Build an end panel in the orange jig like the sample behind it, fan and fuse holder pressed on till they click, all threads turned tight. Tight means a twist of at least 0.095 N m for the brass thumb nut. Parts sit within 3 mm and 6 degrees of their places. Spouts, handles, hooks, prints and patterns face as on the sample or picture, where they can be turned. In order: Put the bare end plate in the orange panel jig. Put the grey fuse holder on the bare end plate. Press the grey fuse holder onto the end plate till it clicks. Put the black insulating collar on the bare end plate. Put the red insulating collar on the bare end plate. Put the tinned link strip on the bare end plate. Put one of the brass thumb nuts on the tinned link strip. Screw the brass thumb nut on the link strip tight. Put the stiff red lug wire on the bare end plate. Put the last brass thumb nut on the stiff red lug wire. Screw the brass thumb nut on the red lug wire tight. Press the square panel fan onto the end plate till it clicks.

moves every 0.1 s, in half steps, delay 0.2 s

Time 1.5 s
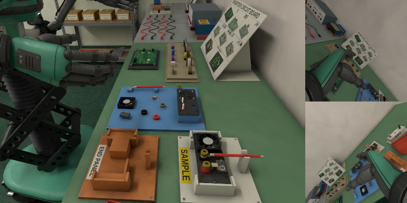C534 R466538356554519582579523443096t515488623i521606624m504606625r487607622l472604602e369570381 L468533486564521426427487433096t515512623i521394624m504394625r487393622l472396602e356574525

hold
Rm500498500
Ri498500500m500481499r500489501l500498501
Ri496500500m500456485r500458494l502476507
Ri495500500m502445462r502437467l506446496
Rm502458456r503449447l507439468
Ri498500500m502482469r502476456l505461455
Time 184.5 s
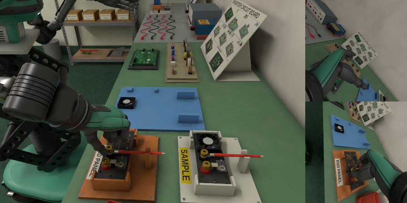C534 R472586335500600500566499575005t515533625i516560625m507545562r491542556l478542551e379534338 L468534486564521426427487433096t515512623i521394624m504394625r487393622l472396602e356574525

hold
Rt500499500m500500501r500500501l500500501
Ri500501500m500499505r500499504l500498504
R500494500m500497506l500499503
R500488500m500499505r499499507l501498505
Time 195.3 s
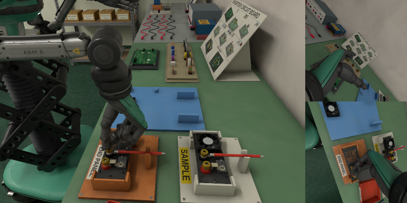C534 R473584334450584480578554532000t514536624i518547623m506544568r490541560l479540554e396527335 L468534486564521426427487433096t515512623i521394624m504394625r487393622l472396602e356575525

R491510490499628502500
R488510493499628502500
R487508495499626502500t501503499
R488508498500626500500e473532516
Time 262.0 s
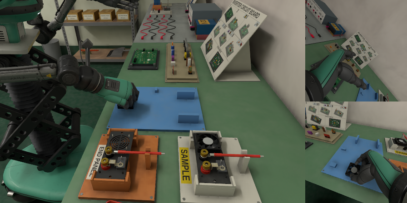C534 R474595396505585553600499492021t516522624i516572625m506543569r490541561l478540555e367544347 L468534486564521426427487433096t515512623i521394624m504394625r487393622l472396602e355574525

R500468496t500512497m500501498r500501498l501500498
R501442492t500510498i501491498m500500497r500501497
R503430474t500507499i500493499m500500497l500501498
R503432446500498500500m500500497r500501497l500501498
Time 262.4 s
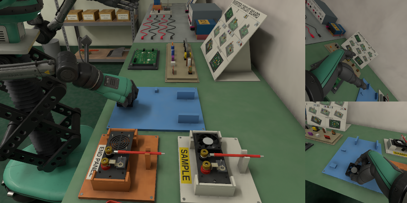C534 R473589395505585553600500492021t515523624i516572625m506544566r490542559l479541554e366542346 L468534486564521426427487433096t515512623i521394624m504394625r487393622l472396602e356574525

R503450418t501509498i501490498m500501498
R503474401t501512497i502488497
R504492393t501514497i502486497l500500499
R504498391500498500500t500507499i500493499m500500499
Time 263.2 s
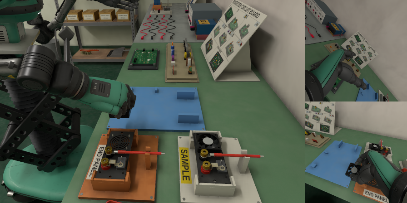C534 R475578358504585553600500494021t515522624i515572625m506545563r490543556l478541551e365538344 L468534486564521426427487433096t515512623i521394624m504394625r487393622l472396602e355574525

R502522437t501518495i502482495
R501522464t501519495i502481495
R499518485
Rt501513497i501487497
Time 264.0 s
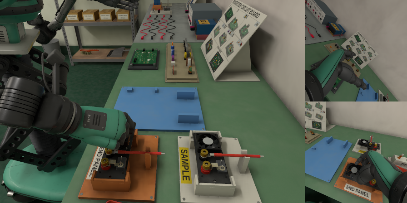C534 R475583344503585553600500494021t515522624i516572625m506545563r490543556l478542551e369539343 L468533486564521426427487433096t515512623i521394624m504394625r487393622l472396602e356575525

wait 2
R501504498499498502500
R501510498
R502512501
R500512500
R500508500
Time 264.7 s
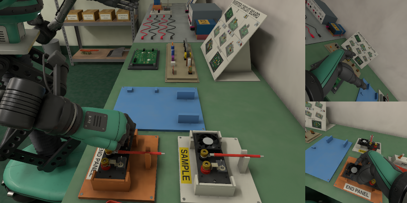C534 R476585344502585553600500495021t515522624i516572625m506545563r489543556l478542551e370539342 L468534486564521426427487433096t515512623i521394624m504394625r487393622l472396602e356575525

hold
hold
hold
R498504499
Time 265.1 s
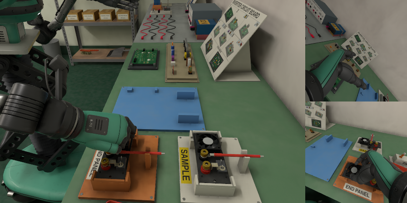C534 R476586344502585553600500495021t516522624i516572625m506545563r489543556l478542551e370539343 L468534486564521426427487433096t515512623i521394624m504394625r487393622l472396602e356575525

R498510499
R497514501
R497520501t500510498i501491498
R496524500501500503500t500512497i501489497
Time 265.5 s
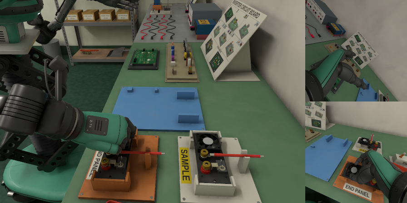C534 R476587344503585553600500495021t516522624i516572625m506545563r489543556l478542551e371540343 L468533487564521426427487433096t515512623i521394624m504394625r487393622l472396602e356574525

R495530502t500514497i501487497
R495532502t499516496i500484496
R495536502t499519496i500482496
R494538504t499520495i500481495
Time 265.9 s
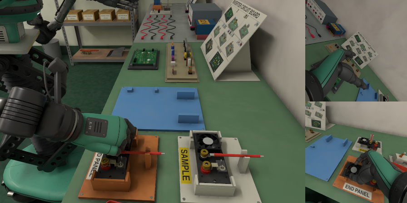C534 R476587344504584553600499495021t518522624i517572625m506545563r489543556l478542551e371540343 L468533487564521426427487433096t515512623i521394624m504394625r487393622l472396602e356574525

R492542504
hold
R492544504
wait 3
R497532503
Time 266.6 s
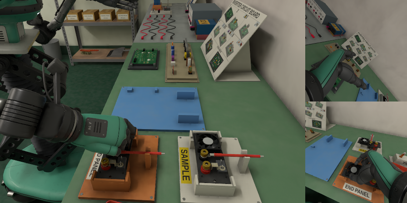C534 R476587344504584554600498495021t518522624i517572625m506545563r489543556l478542551e371541343 L468533487564520426427487433096t515512623i521394624m504394625r487393622l472396602e356574525

R497518503
R499508504
R499500502e495490496
R499498502
hold
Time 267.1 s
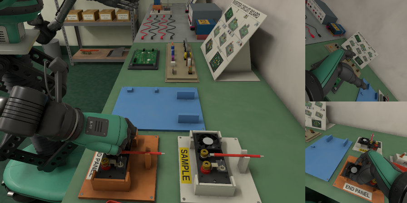C534 R476587344503585553600500495022t516522624i516572625m506545563r489543556l478542551e371540343 L468534487564521426427487433096t515512623i521394624m504394625r487393622l472396602e356575525

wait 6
Rt501517496i502484496m500500501r500500501l500500501
Rt500507499i501493499m500499505r501498503l501499503
Rt500495500i500505500m500498508r501497505l501498507
Rt500491500i500509500m500500506r500498509l501498504
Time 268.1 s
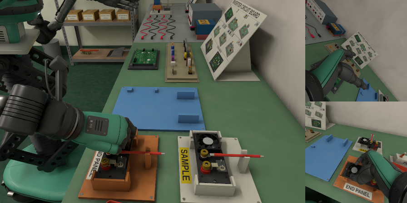C534 R476587344502585553600500495021t515522624i515572625m506545563r490543556l478541551e370539343 L468533486564521426427487433096t515512623i521394624m504394625r487393622l472396602e356574525

Rt500489500i500510500m500500506
Rt500493500m500500505l500500502
R500500500t500498500i500502500r500500502l500500503
Rl500500502
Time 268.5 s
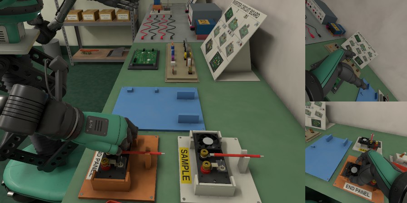C534 R475587344502585553600501495035t515513624i515581625m506543573r490540565l478539556e371539343 L468533486564521426427487433096t515512623i521394624m504394625r487393622l472396602e356574525

Ri500499500l500500502
Rl501500501
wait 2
R500490500t500494500i500505500
R499480497t500489500i500511500
R496462492t500484500i500516500
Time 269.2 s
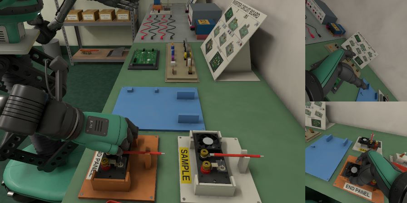C534 R476587344502585553600501495035t515513624i515581625m506543574r490540566l479539559e371539342 L468533486564521426427487433096t515512623i521394624m504394625r487393622l472396602e356574525

R494448483498498499500t500483500i500517500
R485444460494496500500t500485499i500514499
R476450438492494499500
R470458425489494500500
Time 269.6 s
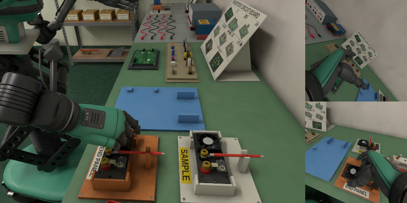C534 R475580342502585553600501495059t515497625i515598625m506543574r490540566l479539559e370537342 L468533486564521426427487433096t515512623i521394624m504394625r487393622l472396602e356574525

R471462423489494500500e505478487
R475466431489494500500e507476486
R477472440492494499500
R484480458494496500500
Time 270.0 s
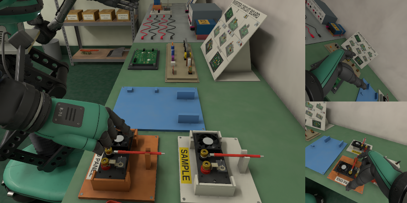C534 R469570326500589546600500500071t515488623i515605624m506543574r490540566l479539559e370533339 L468534486564521426427487433096t515512623i521394624m504394625r487393622l472396602e356575525

R491488473496498500500
R496494488
hold
hold
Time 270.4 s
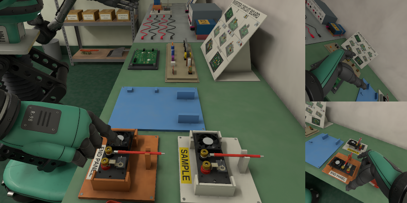C534 R466566318499591542600500502071t515488623i515605624m506543574r490540566l479539559e371531338 L468533486564521426427487433096t515512623i521394624m504394625r487393622l472396602e356575525

hold
hold
hold
hold
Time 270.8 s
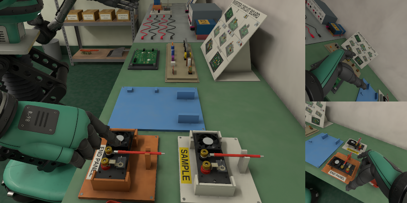C534 R466566318499591542600500502071t515488623i515605624m506543574r490540566l479539559e371531338 L468534486564521426427487433096t515512623i521394624m504394625r487393622l472396602e356575525

hold
hold
R500498500
hold
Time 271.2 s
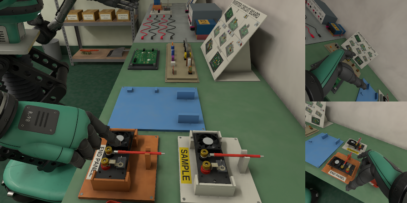C534 R466566318499591542600500502071t515488623i515605624m506543574r490540566l479539559e371531338 L468534486564521426427487433096t515512623i521394624m504394625r487393622l472396602e356575525

hold
hold
hold
hold
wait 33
done
